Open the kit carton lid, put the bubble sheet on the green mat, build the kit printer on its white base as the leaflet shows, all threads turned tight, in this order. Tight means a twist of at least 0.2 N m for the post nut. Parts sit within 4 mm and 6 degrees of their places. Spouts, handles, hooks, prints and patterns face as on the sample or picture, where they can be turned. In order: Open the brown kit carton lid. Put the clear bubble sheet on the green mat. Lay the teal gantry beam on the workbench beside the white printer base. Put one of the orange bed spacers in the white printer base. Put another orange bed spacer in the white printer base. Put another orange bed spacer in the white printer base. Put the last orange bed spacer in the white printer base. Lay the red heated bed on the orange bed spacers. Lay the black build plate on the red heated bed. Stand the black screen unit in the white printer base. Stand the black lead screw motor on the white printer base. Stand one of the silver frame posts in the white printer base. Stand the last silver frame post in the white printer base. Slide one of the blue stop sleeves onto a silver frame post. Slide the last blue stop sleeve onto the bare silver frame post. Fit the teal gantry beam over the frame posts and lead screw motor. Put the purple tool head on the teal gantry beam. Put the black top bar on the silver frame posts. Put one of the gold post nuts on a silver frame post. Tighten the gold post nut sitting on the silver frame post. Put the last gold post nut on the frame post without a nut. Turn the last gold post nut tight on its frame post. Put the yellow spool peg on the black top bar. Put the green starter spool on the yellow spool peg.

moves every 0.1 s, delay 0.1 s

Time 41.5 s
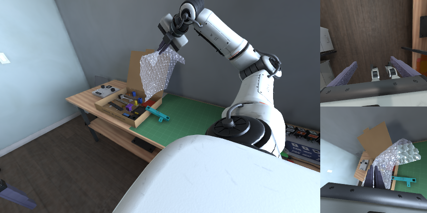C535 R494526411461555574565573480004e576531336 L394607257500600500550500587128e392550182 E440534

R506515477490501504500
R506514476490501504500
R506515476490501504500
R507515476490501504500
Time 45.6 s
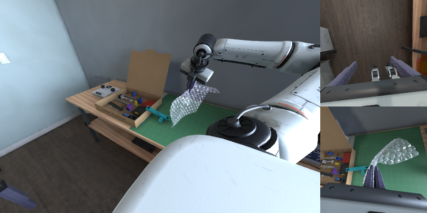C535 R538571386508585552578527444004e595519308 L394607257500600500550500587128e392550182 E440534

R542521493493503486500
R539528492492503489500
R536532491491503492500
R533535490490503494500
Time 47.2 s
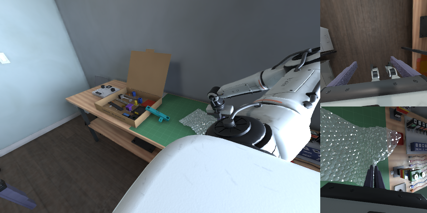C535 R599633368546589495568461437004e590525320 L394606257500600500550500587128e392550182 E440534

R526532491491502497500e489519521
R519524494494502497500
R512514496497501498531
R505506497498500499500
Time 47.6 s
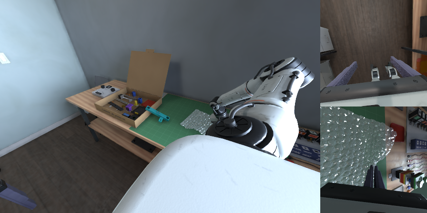C535 R609645365549586484564452440004e586531326 L394607257500600500550500587128e392550182 E440534

hold
hold
hold
hold
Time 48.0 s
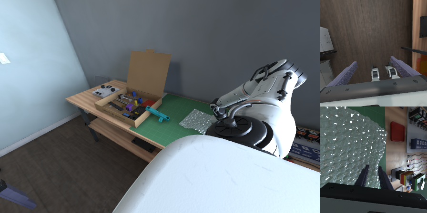C535 R610646364550585482564450441035e585532328 L394607257500600500550500587128e392550182 E440534

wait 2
R500499500
R498492501
R496482503
R494472504
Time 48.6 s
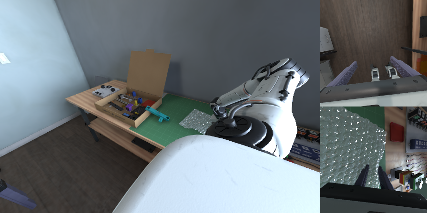C535 R609644365550585482564450441035e586531327 L394607257500600500550500587128e392550182 E440534

R492466504
R492470504
R495478503e505495492
R498489502
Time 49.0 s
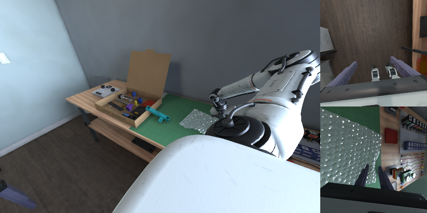C535 R606631367550585483564451441035e588526323 L394607257500600500550500587128e392550183 E440534

hold
R499500500
hold
R500501500500500500512
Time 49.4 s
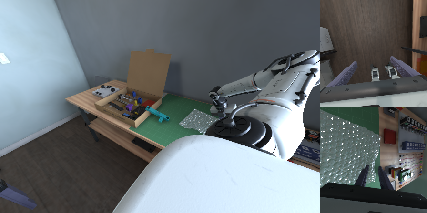C535 R606629367550585482564450441035e589526321 L394607257500600500550500587128e392550182 E440534

R501504502501501503500
R501507505503502506500
R503511508505503510500
R504515510506503514500
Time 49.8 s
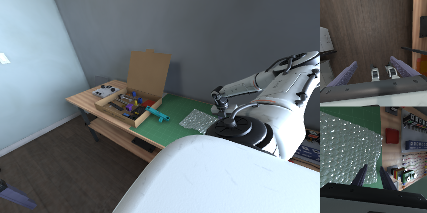C535 R606631368544588484565456438047e589526321 L394607257500600500550500587128e392550182 E440534

R505516511507504516500
R504516511507504516500
R503516511507504516500
R504516512507504516500
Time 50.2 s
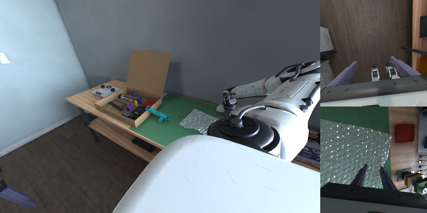C535 R608638373521597491569479431047e593530317 L394607257500600500550500587128e392550182 E440534

R504517512507504514500e509526490
R502517512506503512500
R500517510503502507500
R499515508
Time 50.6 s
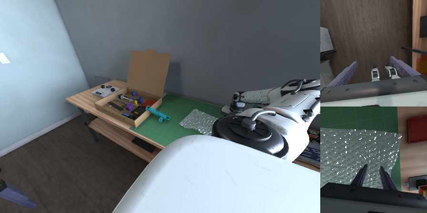C535 R609646378500600500567500426047e597541313 L394606257500600500550500587128e392550182 E440534

R496513508
R493510509
R488505511
R485501511
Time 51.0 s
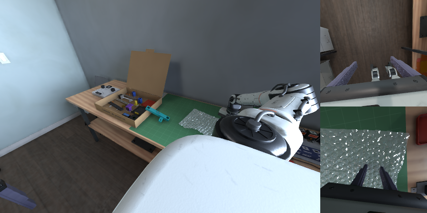C535 R606651383500600500567500426047e594546319 L394606257500600500550500587128e392550183 E440534

R483501512
R482498512
R481487511
R478476511
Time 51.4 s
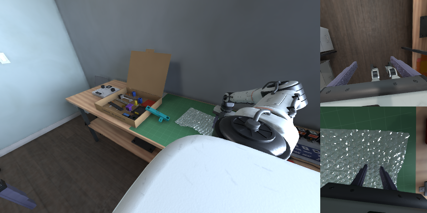C535 R599650387500600500567500426047e591545322 L394606257500600500550500587128e392550182 E440534

R469474511500505502500e499492501
R460479512500510504500
R454483513500513506500
R451484514500514507500
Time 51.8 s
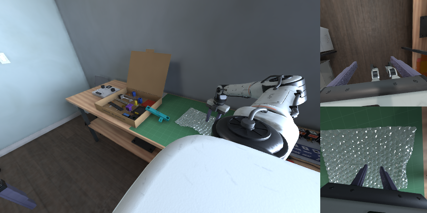C535 R582639393495600501557504418047e589541324 L394606257500600500550500587128e392550182 E440534

R450484514500514506500
R450485514500514506500e491500511
R449487514499514507500e490504511
R449488514499515507500e489505512
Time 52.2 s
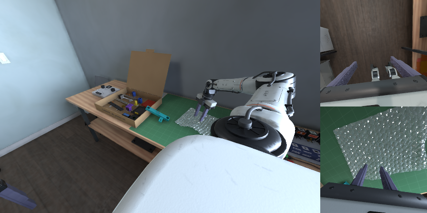C535 R562633399487599502540507409047e587540328 L394607257500600500550500587128e392550182 E440534

R449490514500515506500
R449492515500514507500
R449495515500515507500
R449496515500515506500
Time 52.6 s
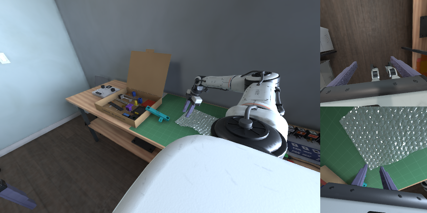C535 R536628406477597506514510401047e579542335 L394607257500600500550500587128e392550182 E440534

R448497515500515506500
R449498516500515507500
R449500516500515507500
R449500516500515507500
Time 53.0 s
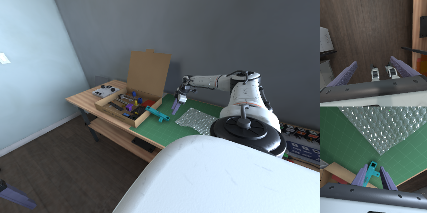C535 R516627412470595511493510401047e572544340 L394607257500600500550500587128e392550182 E440534

R449500515500515507500
R452499515501514506500
R463500511501511504500
R476500507500507503500
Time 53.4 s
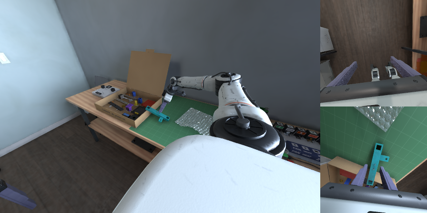C535 R495627419465592518471508405047e561547346 L394607257500600500550500587128e392550182 E440534

R488500504500503502500
hold
hold
hold
R500504500
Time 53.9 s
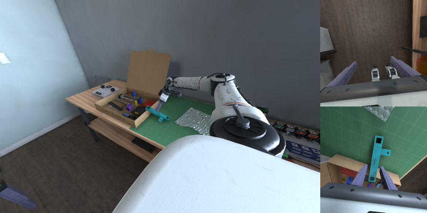C535 R490627420464591520467507406047e557548348 L394607257500600500550500587128e392550182 E440534

R500509500500501500500
R499514500
R499517500
R500519500500500501500
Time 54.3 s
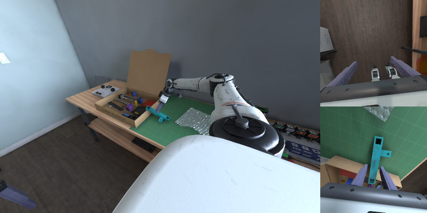C535 R490631420464591520466507406047e556549348 L394607257500600500550500587128e392550182 E440534

R500518501
R500515500
R500510500
R501505500
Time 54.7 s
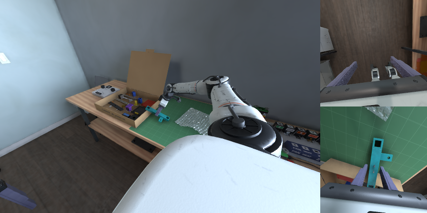C535 R490639420463591520466507406047e554551349 L394607257500600500550500587128e392550182 E440534

hold
hold
R500500500500500500474
hold
hold
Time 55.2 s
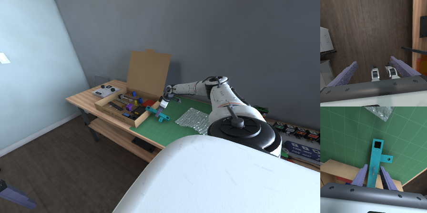C535 R490640420463591520466507406044e554551349 L394607257500600500550500587128e392550182 E440534

hold
hold
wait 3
R500495500
R499489500
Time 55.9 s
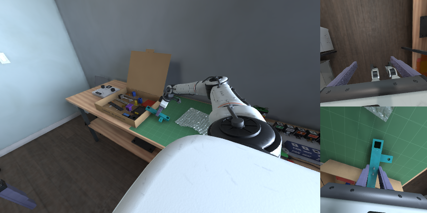C535 R490639420463591520466507406032e554551349 L394607257500600500550500587128e392550182 E440534

R499481500
R501474498500499499500
R504471490501494499500
R507472481502487498500
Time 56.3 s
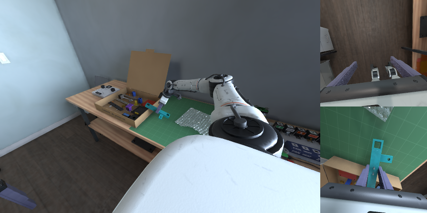C535 R491629419464591520470508405032e559548347 L394607257500600500550500587128e392550182 E440534

R510479471502481497500
R511486464502477497500
R512491461503475496500e525495486
R513493461503475496500e523498486 Le501502500
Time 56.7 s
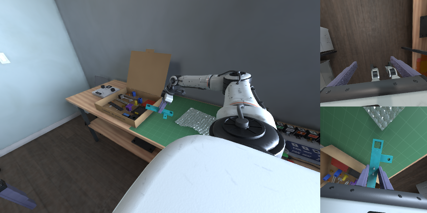C535 R495622406463592513498513401032e567544344 L394606257500600500550500587128e392550182 E440534

R513493461502475496500
R513493461502475496500
R515494461503475496500
R514494462503475496500
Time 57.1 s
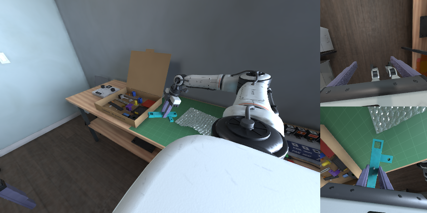C535 R501619387467594503540517410032e579542335 L394606257500600500550500587128e392550182 E440534

R514493462503475496500e516500486
R514493463502475496500
R514493464502476496500
R513495466502478496500
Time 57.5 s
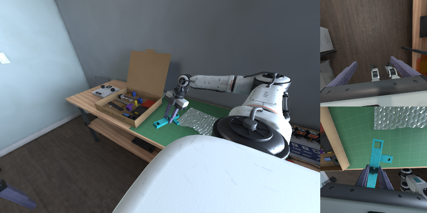C535 R507616372472596497569518430032e584542330 L394606257500600500550500587128e392550182 E440534

R509496475502484497500
R506497485501490498500
R503498493500495499500
hold
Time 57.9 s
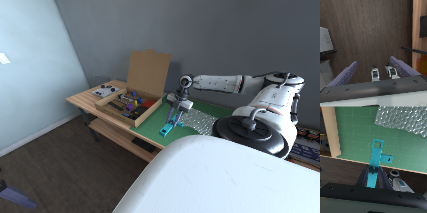C535 R511615362477597494583516447032e588541326 L394607257500600500550500587128e392550182 E440534

R500500500
hold
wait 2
B502500500
B508500499
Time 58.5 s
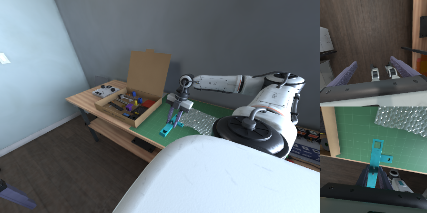C535 R511615362477597494583516447032e588540326 L394606257500600500550500587128e392550183 E440534

B515500497
B523500496
B530500495
B537500493
